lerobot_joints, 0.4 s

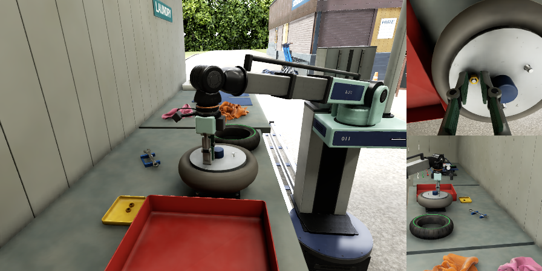R joints 52 100 163 163 0 -100 47, 522 -615 124, 0 0 -100, -99 17 0, 19. Torso joints 528. Base. Camera 1134 -547 429, -93 -13 -36, -12 99 -3
{"j1.pos": 52.5, "j2.pos": 99.8, "j3.pos": 163.2, "j4.pos": 163.2, "j5.pos": -0.1, "j6.pos": -99.7, "j7.pos": 47.0, "grip.pos": 20, "t1.pos": 527.8, "forward.pos": 0.0, "left.pos": 0.0, "turn_left.pos": 0.0}

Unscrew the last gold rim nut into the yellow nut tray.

{"j1.pos": 52.5, "j2.pos": 100.0, "j3.pos": 163.6, "j4.pos": 163.6, "j5.pos": -0.2, "j6.pos": -100.0, "j7.pos": 73.3, "grip.pos": 0, "t1.pos": 527.8, "forward.pos": -0.1, "left.pos": 0.0, "turn_left.pos": 0.0}
